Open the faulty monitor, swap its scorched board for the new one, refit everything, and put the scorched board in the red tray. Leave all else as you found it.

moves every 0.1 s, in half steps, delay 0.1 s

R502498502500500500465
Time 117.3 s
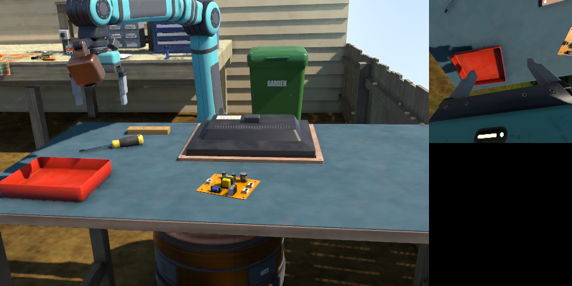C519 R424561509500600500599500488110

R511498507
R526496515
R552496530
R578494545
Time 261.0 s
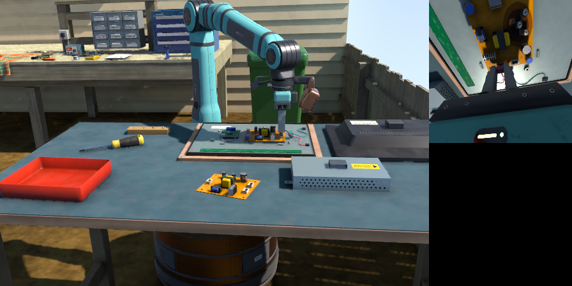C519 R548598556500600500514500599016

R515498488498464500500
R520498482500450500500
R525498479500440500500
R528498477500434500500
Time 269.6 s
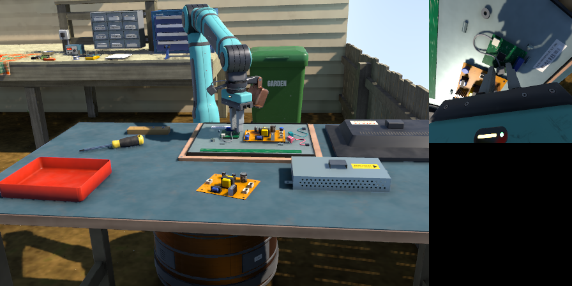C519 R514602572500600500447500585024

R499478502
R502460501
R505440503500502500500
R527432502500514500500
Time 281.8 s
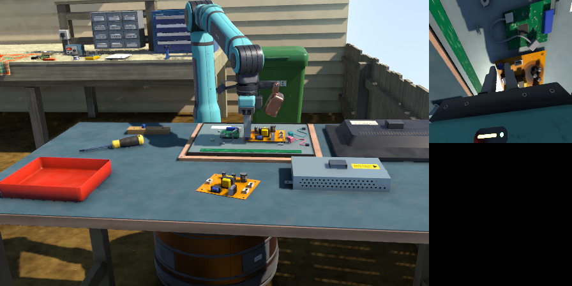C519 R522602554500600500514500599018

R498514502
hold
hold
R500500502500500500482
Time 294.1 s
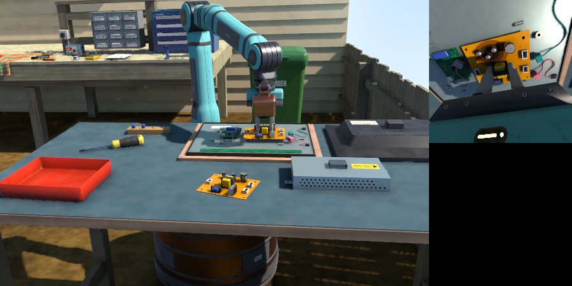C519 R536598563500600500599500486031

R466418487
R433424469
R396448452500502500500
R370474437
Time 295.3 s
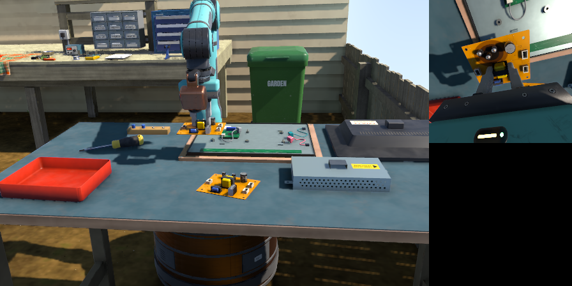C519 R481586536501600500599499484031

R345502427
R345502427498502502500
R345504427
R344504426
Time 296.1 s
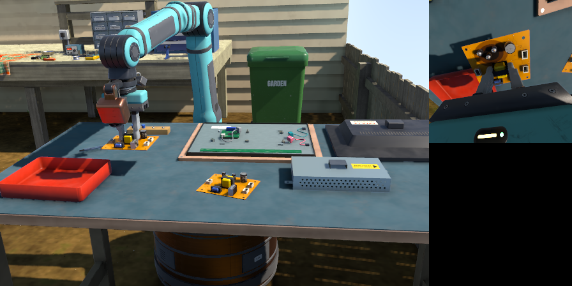C519 R432587512501600500599499483031

R346504427
R350502429
R356502430
R372508439
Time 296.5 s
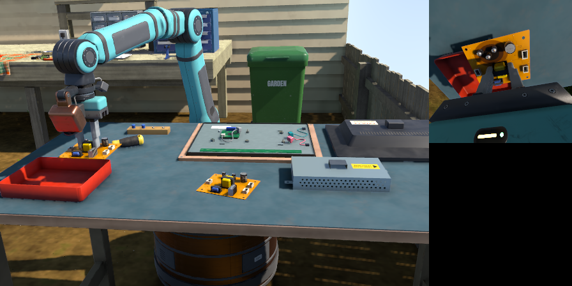C519 R408588500500600500598500482031

R396520449
R427530466
R460534481
R482526491498502500500
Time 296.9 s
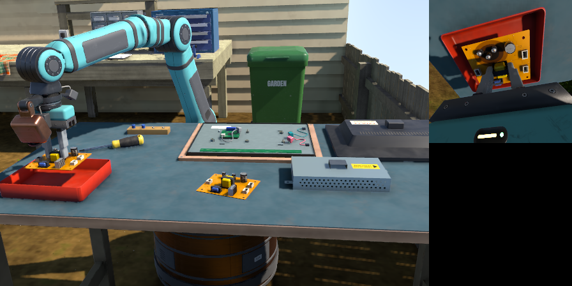C519 R394592493500600500598500483031

R496516499
hold
hold
hold
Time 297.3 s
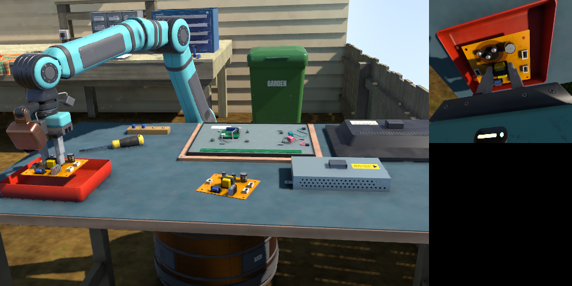C519 R393595493500600500598500482031

hold
hold
R504496501
R506496501
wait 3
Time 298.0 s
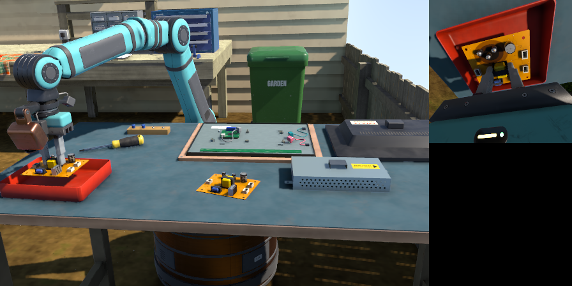C519 R393595493500600500598500482031

hold
R504512501
R505528503
R505546503
R505552503
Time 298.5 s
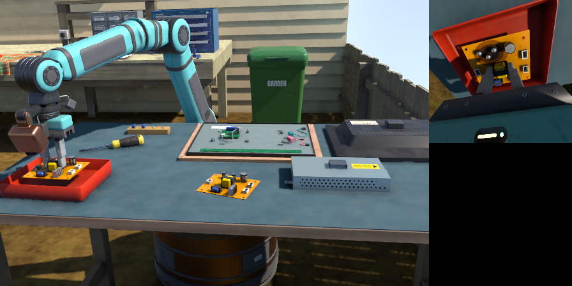C519 R394598493500600500598500482031

R502548502
R502536502
R502522502
R502508502
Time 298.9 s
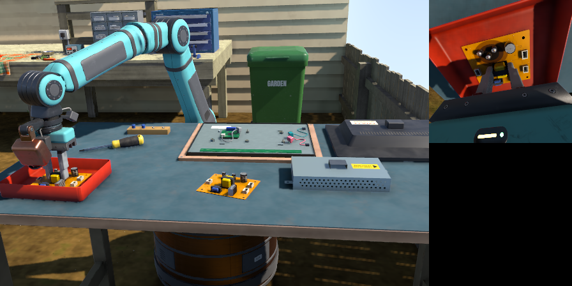C519 R394606493500600500598500482031

hold
hold
R502500502500500500515
hold
hold
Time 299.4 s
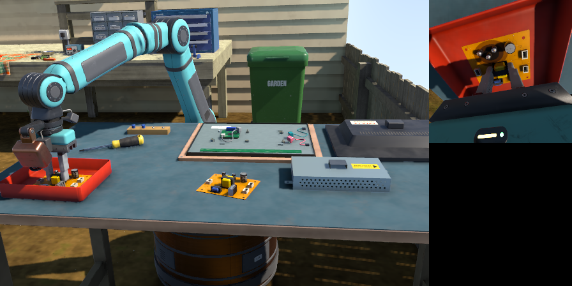C519 R394606493500600500598500482046

hold
R502494502
R502480502
R502464502
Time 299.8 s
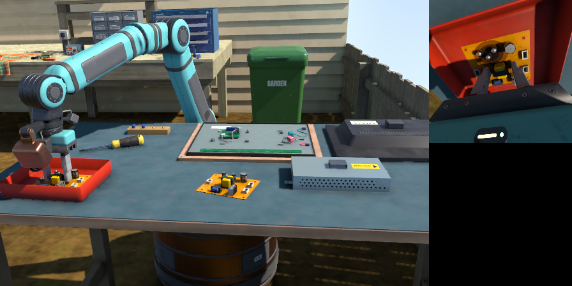C519 R394606493500600500598500482046

R504438501
R512420500
R548418497500502500500
R590430493500506500500
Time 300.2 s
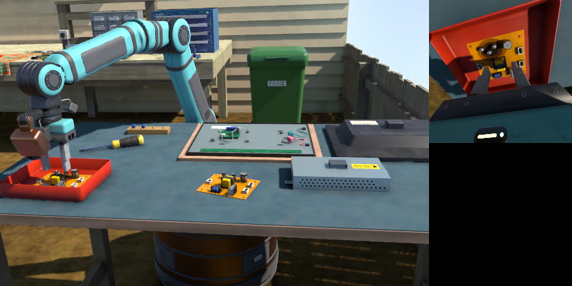C519 R396595493500600500598500481046

R630454490500508500500
R653478488500510500500
R665492486500510500500
R669500487500510500500
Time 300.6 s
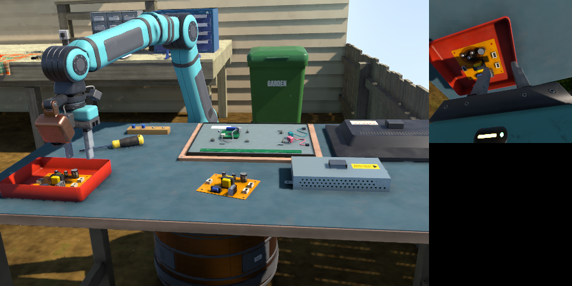C519 R417590491500600500597500477046

R671502486500510500500
R672502487500510500500
R672504487499510498500
R671502487499510498500
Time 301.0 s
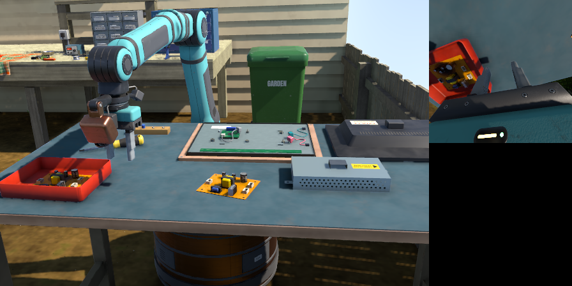C519 R444591488499600500596501471046

R671504487499510498500
R672502486499510498500
R670504486500510500500
R669502486500510500500
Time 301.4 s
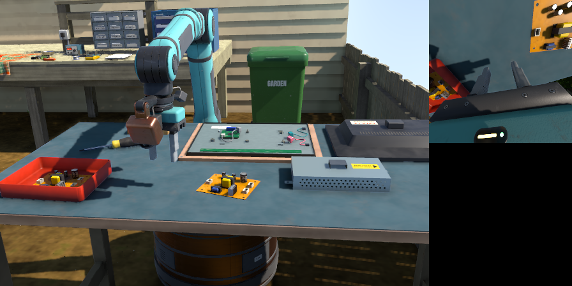C519 R471592486500600500594500466046

R665504485499510498500
R655504487499510498500
R631514490499508498500
R603526493499506498500
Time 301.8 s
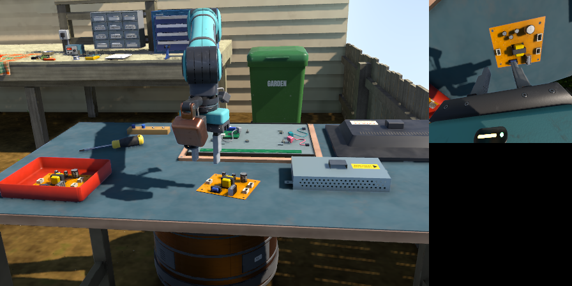C519 R496593484499600500592501461046

R564534497
R532534499
R512522502
R503510501
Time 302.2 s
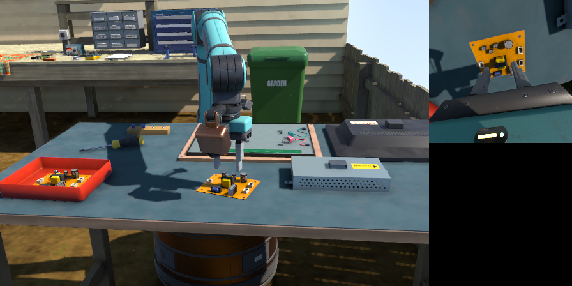C519 R504599483500600500592500460046

R501502502500502500500
hold
hold
hold
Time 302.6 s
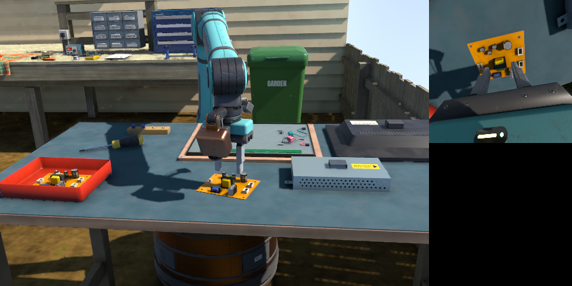C519 R505599483500600500591500459046

hold
hold
R496498502
R495498502
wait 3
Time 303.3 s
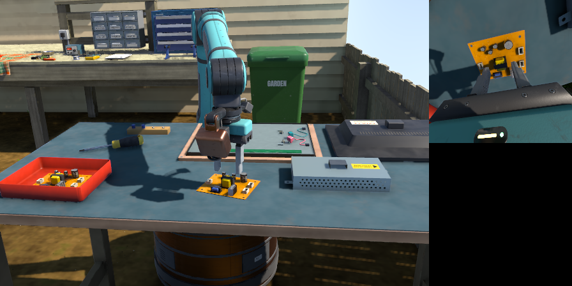C519 R504599483500600500591500459046

hold
R498514501500502500500
R496528502
R496540502500504500500
R499540503
